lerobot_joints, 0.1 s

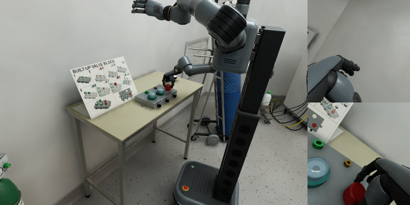R joints 1 33 -52 121 -15 -85 78, 430 -124 929, 1 1 -100, 94 -33 0, 23, tips 9 18 123, 26 70 125, 6 45 63, -14 43 57. L joints -31 103 62 142 -142 50 -32, 494 166 1439, 74 -64 -21, -67 -67 -32, 96, tips 17 13 122, 29 -106 123, 6 -107 125, -18 -107 121. Torso joints 801. Base. Camera 30 1163 1493, 32 -82 -47, -92 -39 5
{"right_j1.pos": 1.0, "right_j2.pos": 33.3, "right_j3.pos": -51.6, "right_j4.pos": 121.0, "right_j5.pos": -15.3, "right_j6.pos": -85.3, "right_j7.pos": 78.0, "right_grip.pos": 24, "right_thumb_x.pos": 8.7, "right_thumb_y.pos": 17.9, "right_thumb_z.pos": 122.5, "right_index_x.pos": 25.6, "right_index_y.pos": 70.2, "right_index_z.pos": 125.0, "right_middle_x.pos": 5.6, "right_middle_y.pos": 45.2, "right_middle_z.pos": 63.0, "right_ring_x.pos": -13.6, "right_ring_y.pos": 43.2, "right_ring_z.pos": 56.6, "left_j1.pos": -30.7, "left_j2.pos": 103.1, "left_j3.pos": 62.3, "left_j4.pos": 142.1, "left_j5.pos": -141.6, "left_j6.pos": 50.3, "left_j7.pos": -31.5, "left_grip.pos": 100, "left_thumb_x.pos": 16.9, "left_thumb_y.pos": 12.6, "left_thumb_z.pos": 122.0, "left_index_x.pos": 29.1, "left_index_y.pos": -106.0, "left_index_z.pos": 123.5, "left_middle_x.pos": 5.6, "left_middle_y.pos": -106.9, "left_middle_z.pos": 124.6, "left_ring_x.pos": -18.0, "left_ring_y.pos": -107.0, "left_ring_z.pos": 121.0, "t1.pos": 801.1, "forward.pos": 0.0, "left.pos": 0.0, "turn_left.pos": 0.0}

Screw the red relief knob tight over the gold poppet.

{"right_j1.pos": 1.1, "right_j2.pos": 33.1, "right_j3.pos": -51.3, "right_j4.pos": 121.5, "right_j5.pos": -15.2, "right_j6.pos": -86.3, "right_j7.pos": 77.8, "right_grip.pos": 27, "right_thumb_x.pos": 10.7, "right_thumb_y.pos": 13.9, "right_thumb_z.pos": 122.5, "right_index_x.pos": 26.1, "right_index_y.pos": 73.2, "right_index_z.pos": 125.0, "right_middle_x.pos": 5.6, "right_middle_y.pos": 44.7, "right_middle_z.pos": 64.0, "right_ring_x.pos": -13.5, "right_ring_y.pos": 42.7, "right_ring_z.pos": 57.6, "left_j1.pos": -30.6, "left_j2.pos": 103.2, "left_j3.pos": 62.3, "left_j4.pos": 142.1, "left_j5.pos": -141.6, "left_j6.pos": 50.3, "left_j7.pos": -31.4, "left_grip.pos": 100, "left_thumb_x.pos": 16.8, "left_thumb_y.pos": 12.6, "left_thumb_z.pos": 122.0, "left_index_x.pos": 29.1, "left_index_y.pos": -105.9, "left_index_z.pos": 123.5, "left_middle_x.pos": 5.6, "left_middle_y.pos": -106.9, "left_middle_z.pos": 124.6, "left_ring_x.pos": -18.0, "left_ring_y.pos": -107.0, "left_ring_z.pos": 121.0, "t1.pos": 801.1, "forward.pos": 0.0, "left.pos": 0.0, "turn_left.pos": 0.0}
